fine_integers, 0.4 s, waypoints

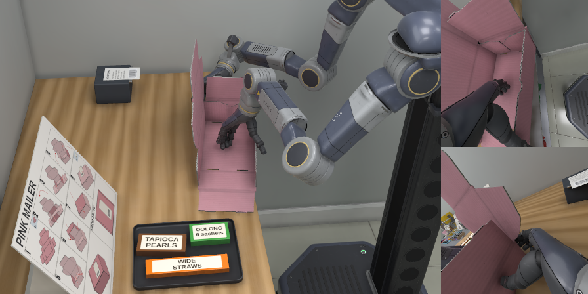R 454 -265 61, -12 92 -38, 99 11 -6, 74, tips 15 3 124, 21 92 125, 4 91 125, -12 91 122, -27 92 108. L 384 -74 33, -11 36 -93, -55 76 36, 96, tips 19 24 117, 17 -120 114, 4 -117 116, -12 -117 116, -28 -114 96. Base. Camera 590 1272 1080, -8 -79 -61, -100 9 1
45430,-26525,6091,-14104,-15172,-8841,7402,1528,259,12432,2102,9209,12504,373,9114,12496,-1232,9098,12183,-2706,9185,10824,38408,-7431,3276,-9169,29426,6065,9600,1857,2356,11658,1704,-11962,11426,383,-11737,11576,-1243,-11667,11625,-2800,-11356,9553,0,0,0

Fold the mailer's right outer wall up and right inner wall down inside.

45648,-26306,9508,-13746,-12805,-9618,7207,1733,329,12445,2101,8845,12499,382,9058,12495,-1230,9114,12183,-2747,9335,10809,38310,-6894,2150,-8945,29534,6764,9600,1515,1968,11835,2057,-11718,11617,455,-12188,11434,-1248,-11712,11581,-2807,-11355,9565,-15,4,-1
